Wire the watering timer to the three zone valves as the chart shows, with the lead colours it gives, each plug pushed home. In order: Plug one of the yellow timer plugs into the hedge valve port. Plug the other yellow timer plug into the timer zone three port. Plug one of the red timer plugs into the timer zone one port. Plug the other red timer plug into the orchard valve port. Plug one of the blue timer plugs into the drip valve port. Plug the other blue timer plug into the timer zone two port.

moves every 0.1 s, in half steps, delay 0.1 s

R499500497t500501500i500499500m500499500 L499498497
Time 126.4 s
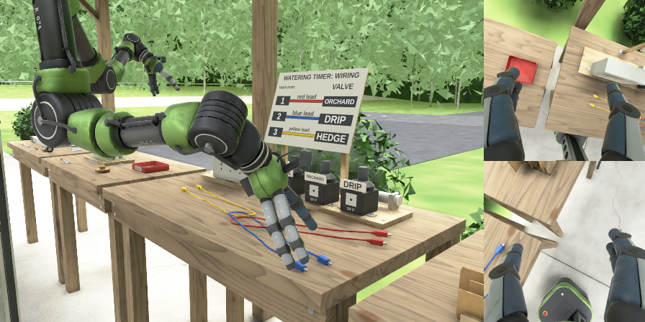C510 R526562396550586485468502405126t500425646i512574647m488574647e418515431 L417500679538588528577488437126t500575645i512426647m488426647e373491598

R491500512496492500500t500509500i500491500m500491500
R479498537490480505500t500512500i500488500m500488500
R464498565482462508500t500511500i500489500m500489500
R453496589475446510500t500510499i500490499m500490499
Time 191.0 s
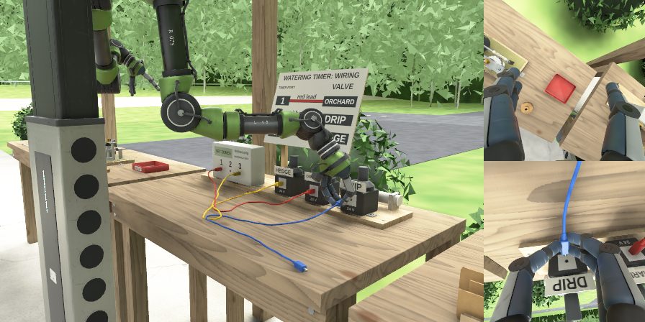C510 R570579513520594527434492575007t500488644i512513646m488513646e462515499 L382500731526588539593488465126t500575645i512426647m488426647e366491640

R505502504t500515493i500485494m500487494
hold
hold
hold
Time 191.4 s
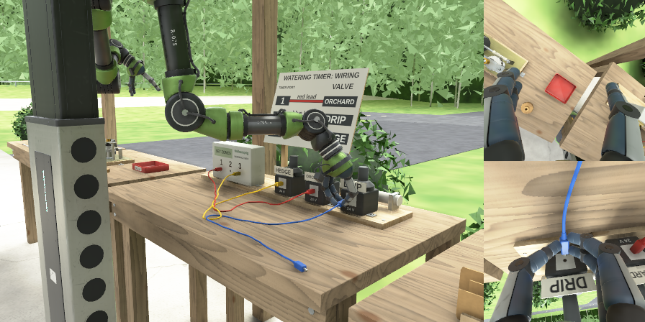C510 R571579515519594528434492574008t500488644i512513646m488513646e464515500 L381500731526588539593488465126t500575645i512426647m488426647e366491640

R503498497495496509500
R504494498490494515500
R506492500483492520500
R506494500483492520500
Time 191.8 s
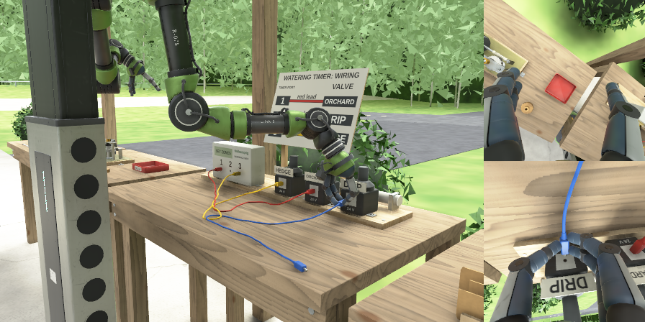C510 R572579515515596525433491573008t500488644i512513646m488513646e466515500 L381500731526588539593488465126t500575645i512426647m488426647e366491640

R504496498487494515500
hold
R500498497496498505500
hold
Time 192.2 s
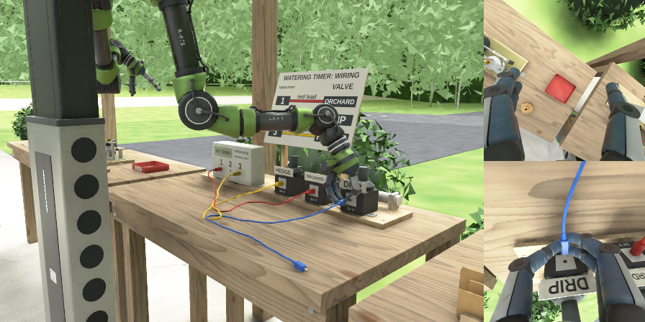C510 R572578515506598519431490572008t500488644i512513646m488513646e472514501 L382500731526588539593488465126t500575645i512426647m488426647e366491640

hold
hold
hold
R506498502
R512498507
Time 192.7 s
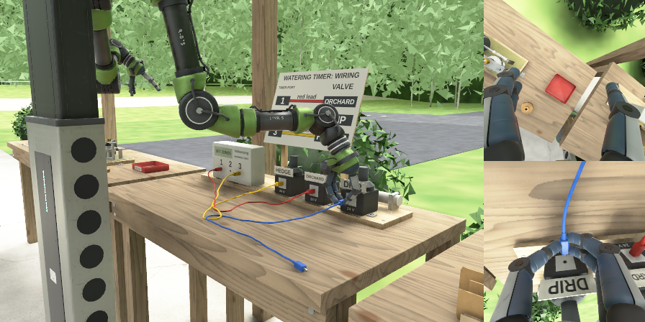C510 R572578515506598518431491572008t500488644i512513646m488513646e472514501 L381500731526588539593488465126t500575645i512426647m488426647e366491640

R515498510
R515498510
R514500509
R514500509
